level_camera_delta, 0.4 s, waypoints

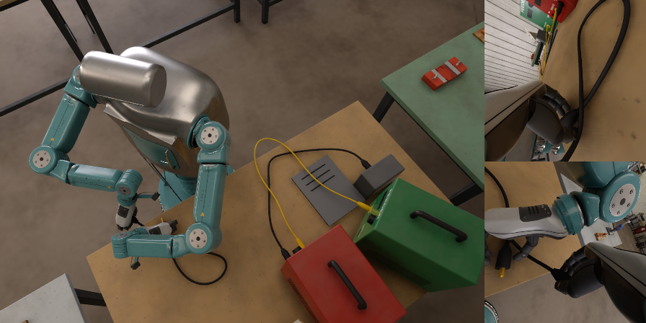R -417 1249 348, -7 97 24, -44 19 -88, 18, tips 15 36 124, 20 70 125, 5 69 125. L -310 1319 322, -8 92 37, -94 6 -35, 35, tips 14 -21 124, 21 -71 125, 4 -72 125. Base. Camera 1334, -1 91 41, 100 1 0

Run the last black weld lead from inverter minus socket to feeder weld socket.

R500499500500500500485t501519493i500487496m500495498 L501501500500500499498t505498501i500500500m500500500 B500500500
